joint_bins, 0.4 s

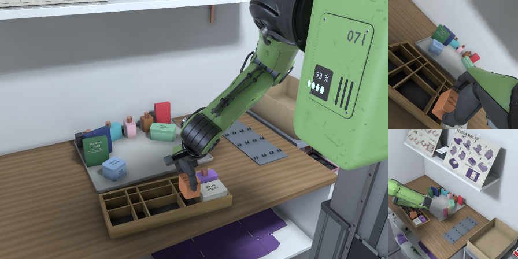R joints -47 43 131 -102 113, 139 -397 101, -19 0 -98, 2 -100 0, 50, tips 16 12 125, 20 78 125, 3 77 125, -10 40 67. Torso joints 833. Base. Camera 450 293 662, -37 -79 -48, -91 42 2

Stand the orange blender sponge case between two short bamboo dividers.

128 128 127 129 128 93 128 128 128 128 128 128 128 128 128 128 128 128 119 128 128 128
